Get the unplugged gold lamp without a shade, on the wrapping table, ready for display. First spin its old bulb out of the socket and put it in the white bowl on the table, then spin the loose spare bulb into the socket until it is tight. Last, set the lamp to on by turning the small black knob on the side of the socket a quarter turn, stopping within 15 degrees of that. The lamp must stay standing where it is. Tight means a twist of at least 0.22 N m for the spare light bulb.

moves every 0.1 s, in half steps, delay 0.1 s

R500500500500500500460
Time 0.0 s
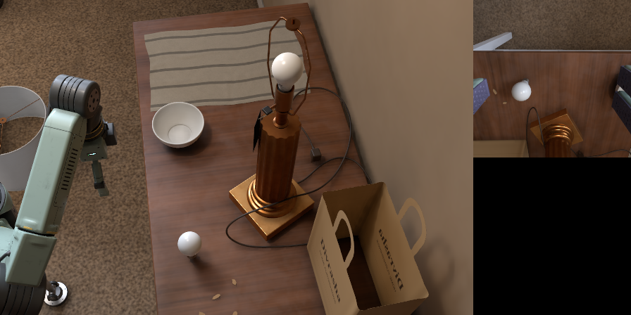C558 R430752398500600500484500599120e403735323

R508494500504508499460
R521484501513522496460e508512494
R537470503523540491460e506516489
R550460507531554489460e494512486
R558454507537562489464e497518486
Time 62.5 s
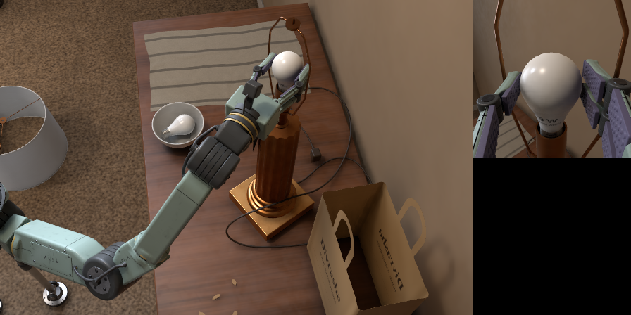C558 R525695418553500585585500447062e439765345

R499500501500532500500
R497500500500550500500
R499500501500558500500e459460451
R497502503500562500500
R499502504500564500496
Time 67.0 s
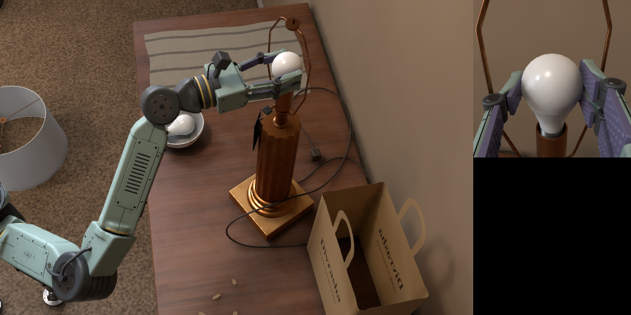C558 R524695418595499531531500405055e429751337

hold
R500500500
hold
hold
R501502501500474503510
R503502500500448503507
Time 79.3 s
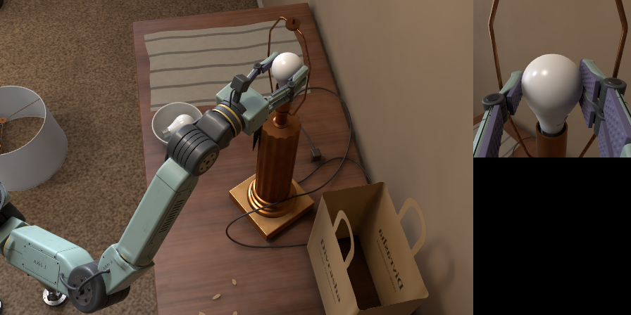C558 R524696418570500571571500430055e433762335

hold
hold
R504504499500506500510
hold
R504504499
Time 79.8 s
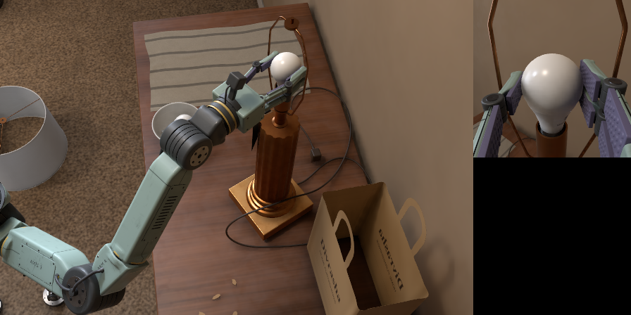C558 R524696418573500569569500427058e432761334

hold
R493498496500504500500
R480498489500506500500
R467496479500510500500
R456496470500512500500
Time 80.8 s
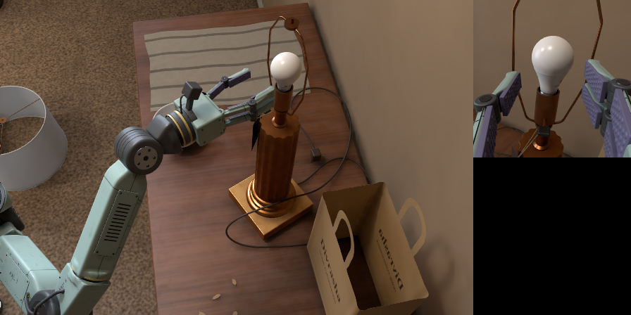C558 R509698408583500556555483418064e418758320

R496542496438500458463
R497540497438500458500
R499540499438500458500
R499542499438500458500
R499542499438500458500
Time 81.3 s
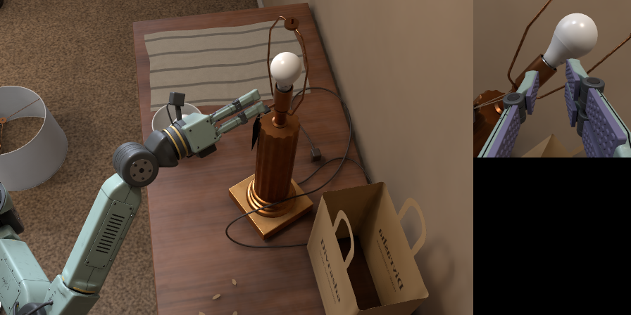C558 R507709407583500556537426444024e412760314

R499540499438500458500
R500540500438500458500
R499536501445498462500
R497530500456498470500
R499520499470500482500
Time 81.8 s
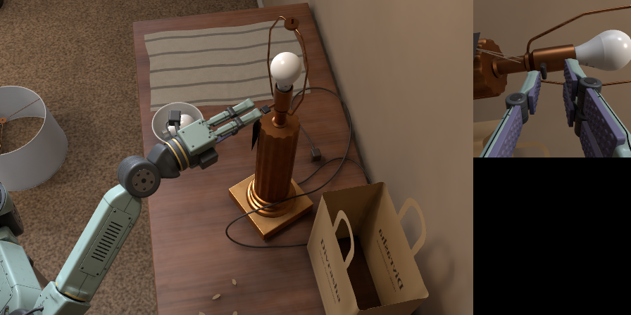C558 R507719407583500556505401491024e406760310

hold
hold
R500500500500500500500
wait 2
R511500508500500500497
R523500517
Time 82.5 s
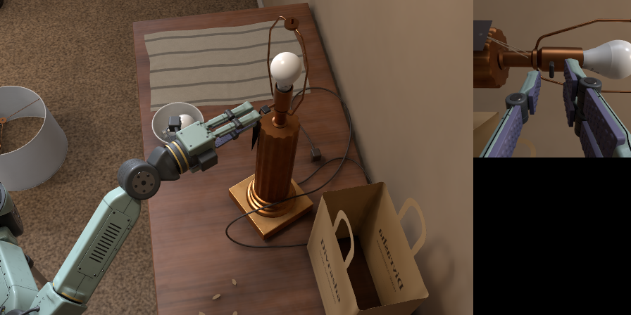C558 R507720407583500556500400501024e404759309

R530500521
R527500518
R523500517
R518500513
R510500507
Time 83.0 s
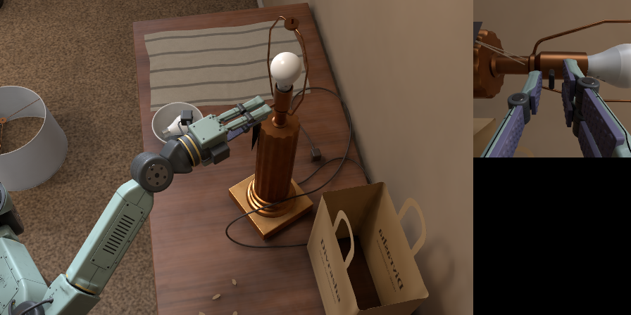C558 R513720411583500556500400501021e410758313

R503500500501500501479
hold
hold
hold
hold
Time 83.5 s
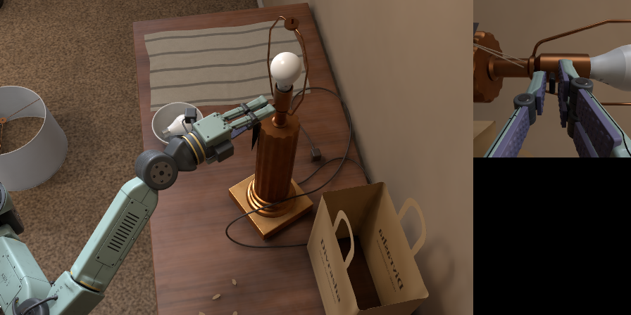C558 R514721412583501556501400500009e411758314

hold
hold
hold
R499500501504500501500
R500500500528500520500
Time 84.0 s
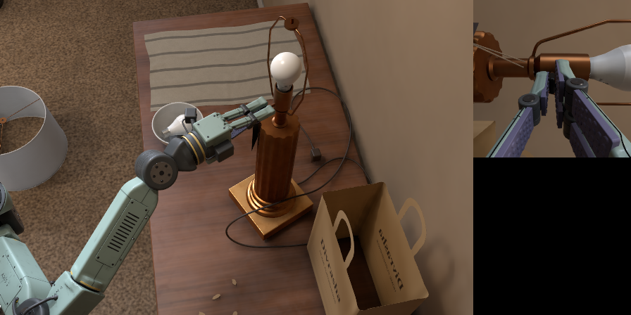C558 R514720412583500556500400500006e411758314

R500500500557500540500
R500500500579500554500
R500500500588500559500
R500500500592500564500
R500500500592500564500
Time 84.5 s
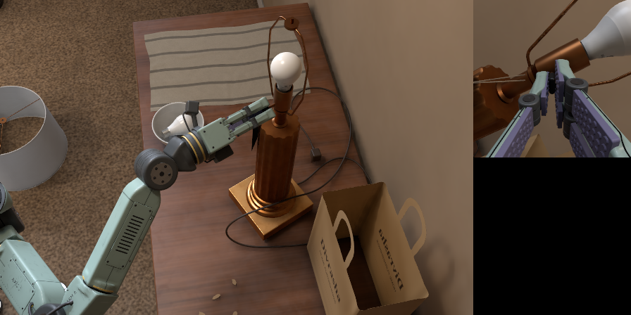C558 R514720412583500555532418453006e418769316

R500500500588500559500
R500500500576500551500e525540520
R500500500557498537500
R500500500537498523500
R499500501520500511500
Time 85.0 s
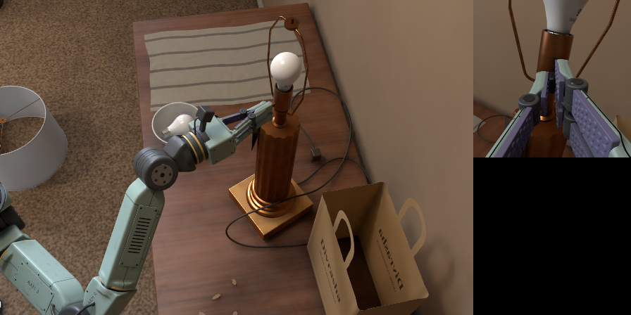C558 R514720412583501556555488417006e426780321

hold
hold
hold
R499500501500500500516
hold
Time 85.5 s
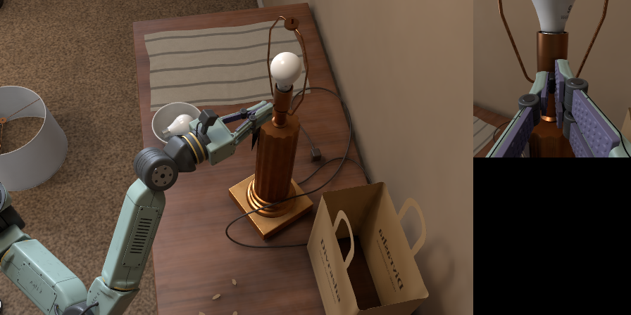C558 R514720412583500555555498417006e427781322

hold
hold
hold
hold
R494500494
R483500486
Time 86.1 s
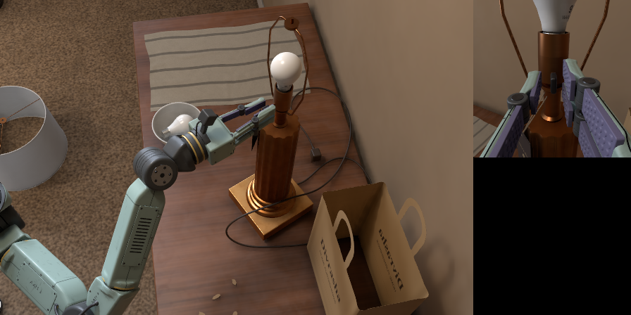C558 R514720412583500555555498417022e427781322

R467500476
R452500466
R439500459500498500538
R435500455
R438500458
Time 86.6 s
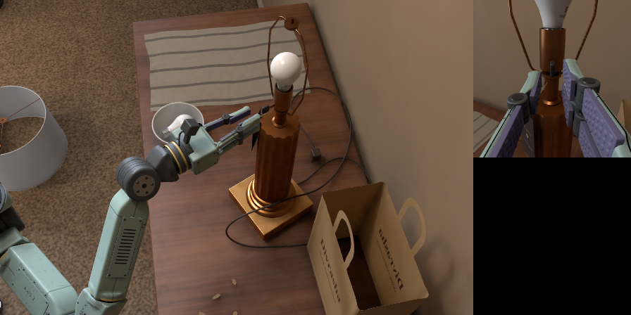C558 R505721406583500556556498417023e421784316

R448500465
R466500477
R483498489
hold
R501500501
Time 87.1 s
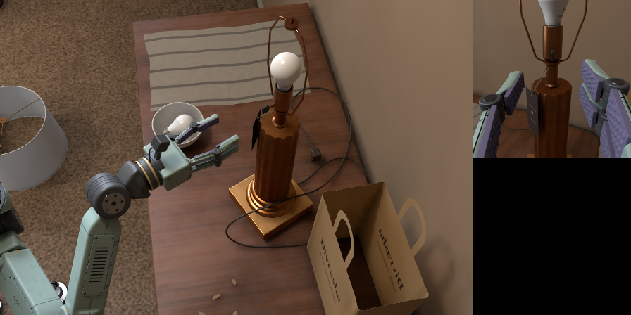C558 R493720398583500556556498417060e414787310

hold
hold
hold
hold
hold
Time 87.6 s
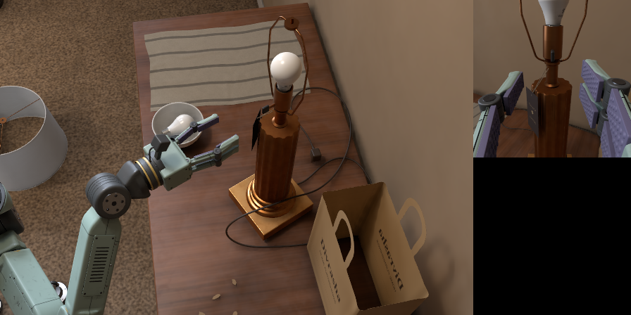C558 R494720398583500556556498417060e414787310

hold
hold
hold
hold
hold
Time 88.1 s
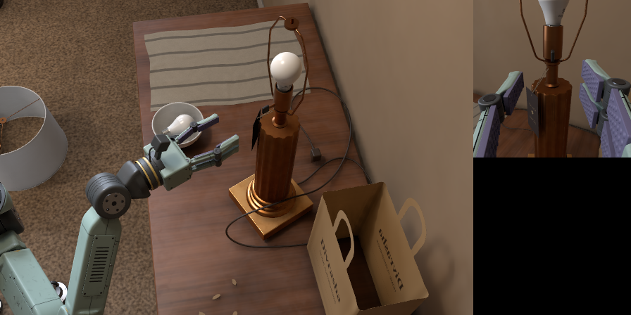C558 R494720398583500556556498417060e414787310

done
